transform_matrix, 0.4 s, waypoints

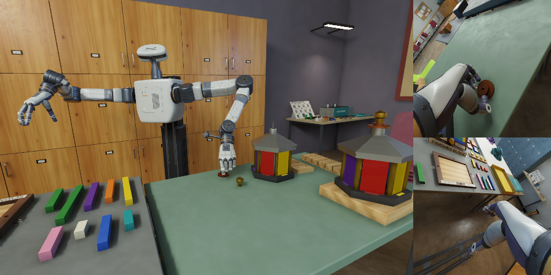R 601 -270 283, 0 0 -100, 100 0 0, 96, tips 15 -12 123, 21 106 124, 4 106 125, -13 107 122, -28 104 102. L 336 520 10, 0 0 -100, -97 -24 0, 25, tips 16 -19 106, 16 -75 108, 6 -44 75, -10 -40 66, -22 -39 59. Base. Camera 1164 759 368, -91 -35 -21, -35 94 -4
right matrix: 0.001 1.000 0.000 0.601 1.000 -0.001 0.000 -0.270 0.000 0.000 -1.000 0.283; gripper: 0.096; thumb: 0.015 -0.012 0.123; index: 0.021 0.106 0.124; middle: 0.004 0.106 0.125; ring: -0.013 0.107 0.122; little: -0.028 0.104 0.102
left matrix: 0.244 -0.970 0.002 0.336 -0.970 -0.244 0.000 0.520 0.000 -0.002 -1.000 0.010; gripper: 0.025; thumb: 0.016 -0.019 0.106; index: 0.016 -0.075 0.108; middle: 0.006 -0.044 0.075; ring: -0.010 -0.040 0.066; little: -0.022 -0.039 0.059
base: 0.000 0.000 0.000

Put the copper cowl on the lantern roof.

left matrix: 0.243 -0.970 0.003 0.337 -0.970 -0.243 0.000 0.520 0.001 -0.002 -1.000 0.004; thumb: 0.017 -0.020 0.107; middle: 0.006 -0.043 0.074; little: -0.021 -0.039 0.059
